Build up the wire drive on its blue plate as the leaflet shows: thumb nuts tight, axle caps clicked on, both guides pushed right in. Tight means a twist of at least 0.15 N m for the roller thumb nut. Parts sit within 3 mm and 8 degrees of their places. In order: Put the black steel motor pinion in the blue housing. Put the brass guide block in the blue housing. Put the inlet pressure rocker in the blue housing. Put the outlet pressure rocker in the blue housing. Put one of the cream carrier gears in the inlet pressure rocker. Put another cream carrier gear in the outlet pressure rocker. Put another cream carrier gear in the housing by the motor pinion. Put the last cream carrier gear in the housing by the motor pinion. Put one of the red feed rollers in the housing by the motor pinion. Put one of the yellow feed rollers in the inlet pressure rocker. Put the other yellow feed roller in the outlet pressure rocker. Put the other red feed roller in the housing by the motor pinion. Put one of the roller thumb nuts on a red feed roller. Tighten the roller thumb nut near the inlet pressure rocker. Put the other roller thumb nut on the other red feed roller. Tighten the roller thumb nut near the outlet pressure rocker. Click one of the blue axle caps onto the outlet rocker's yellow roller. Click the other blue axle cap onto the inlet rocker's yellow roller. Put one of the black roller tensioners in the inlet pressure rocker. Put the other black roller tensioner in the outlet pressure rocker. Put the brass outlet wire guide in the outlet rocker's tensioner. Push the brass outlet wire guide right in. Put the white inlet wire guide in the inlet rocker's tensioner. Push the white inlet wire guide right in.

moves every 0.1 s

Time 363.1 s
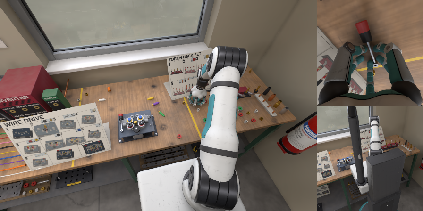C553 R568707417500600500415500448034t500475646i524492647m515521647r485521646l476492646e554571346

R500475499500501500500t500498500i502499500m501501500r499501500l498499500
R501473499500506500500t500494500i505498500m503504500r497504500l495498500
R502479499500513500500t500491500i508498500m505506500r495506500l492497500
R506486500500521500500i506498500
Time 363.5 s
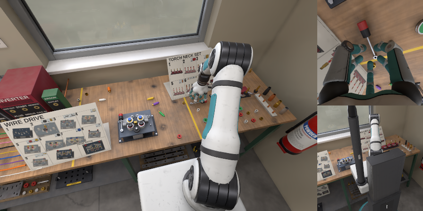C553 R568697417500600501410500457043t500470646i528491647m517524647r483524646l472491646e553565343

R509492501500528500500l496499500
R511494501500532501500t500499500
R512495500500533501500
R512496501500534500500
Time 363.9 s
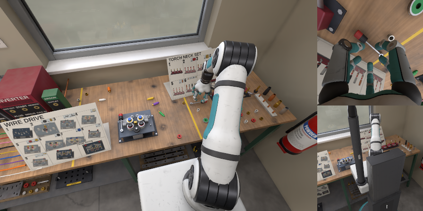C553 R572694418500600501400500496050t500466646i532490647m520527647r481527646l468490646e556565342

R512497501500534500500
R513497501500534500500
R513497501500534500500
R512499501500533500500
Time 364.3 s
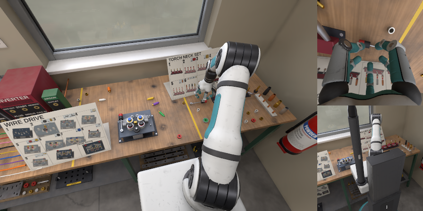C553 R578693419500600501415499552051t500466646i532490647m520527647r481527646l468490646e558566342

R511500501500532500500
R509502500500529500500
R506503500500523500500
R503502500500513500500
